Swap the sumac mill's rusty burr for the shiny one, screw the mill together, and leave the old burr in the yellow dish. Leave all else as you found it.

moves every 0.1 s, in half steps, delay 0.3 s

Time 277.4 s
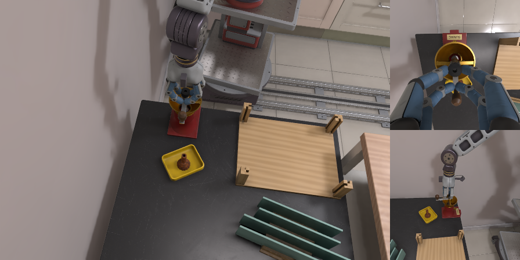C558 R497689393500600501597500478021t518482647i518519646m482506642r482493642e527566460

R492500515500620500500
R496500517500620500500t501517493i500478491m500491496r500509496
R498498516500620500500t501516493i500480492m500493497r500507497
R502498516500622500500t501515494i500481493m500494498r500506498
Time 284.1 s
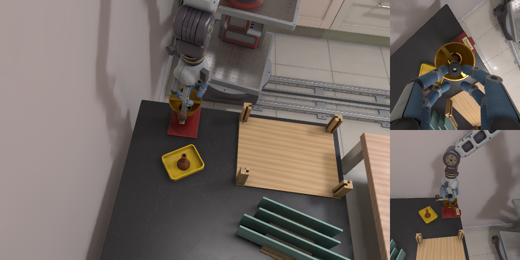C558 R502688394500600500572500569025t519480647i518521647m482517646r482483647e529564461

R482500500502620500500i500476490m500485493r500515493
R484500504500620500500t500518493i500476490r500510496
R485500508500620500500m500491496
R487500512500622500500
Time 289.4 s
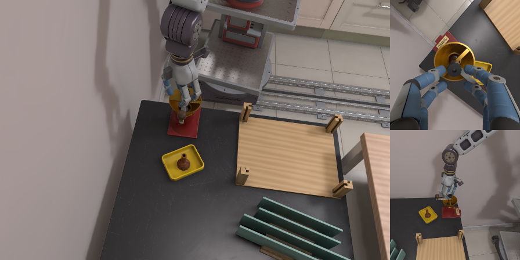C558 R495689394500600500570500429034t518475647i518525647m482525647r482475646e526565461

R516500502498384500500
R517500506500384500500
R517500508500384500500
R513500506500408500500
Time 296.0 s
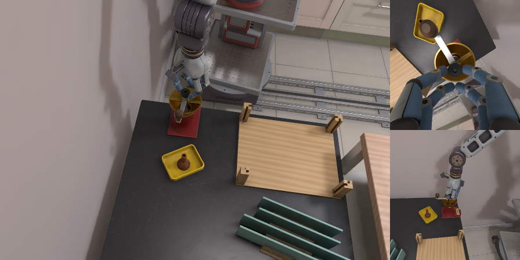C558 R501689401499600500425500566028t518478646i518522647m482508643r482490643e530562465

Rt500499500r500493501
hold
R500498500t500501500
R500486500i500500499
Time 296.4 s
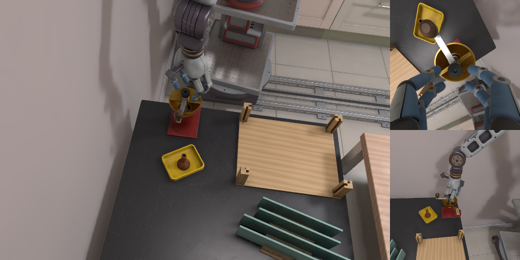C558 R501689401499600500425500566051t518466646i518533646m482530646r482470646e530562465

R500472502
R504454514492498503500
R507440525485494506500
R514432545473490512500
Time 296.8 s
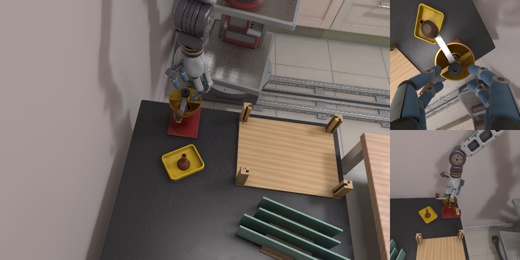C558 R502687401499600500425500566050t518467647i518533647m482532647r482468647e530561465

R520434560464486517500
R521434564462486519500
R517446554468488516500
R513460541478492513500
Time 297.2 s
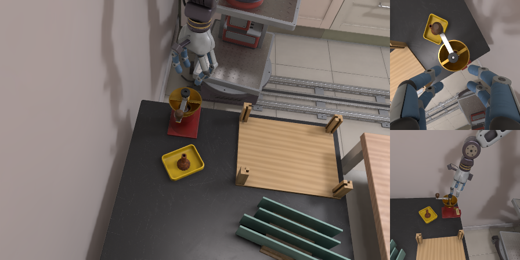C558 R504674407493599485421504561050t518467647i518533646m482532647r482468647e535552479

R510472527485496510500
R504486514493498505500
hold
R500502500
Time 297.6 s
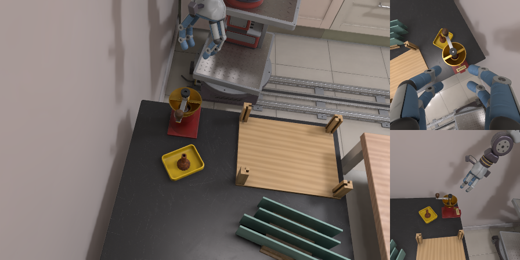C558 R507663417484592463416507554050t518467647i518533646m482532647r482468647e545542503

hold
hold
hold
hold
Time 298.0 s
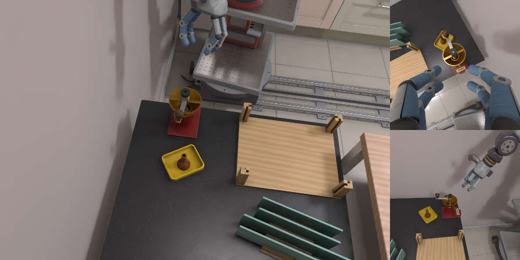C558 R508662418483591461416507553050t518467647i518533646m482532647r482468647e547542507

hold
hold
hold
hold
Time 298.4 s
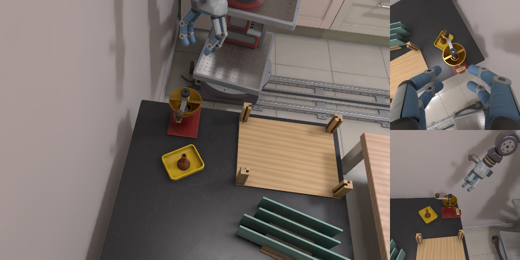C558 R508662418483591461416507553050t518467647i518533646m482532647r482468647e547542507

hold
hold
hold
hold
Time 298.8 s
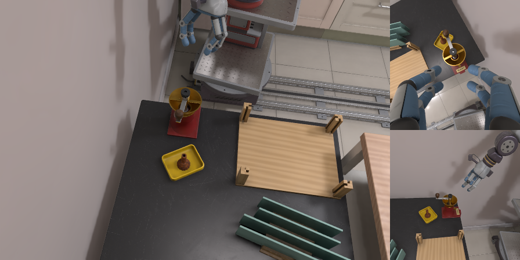C558 R508662418483591461416507553050t518467647i518533646m482532647r482468647e547542507

done
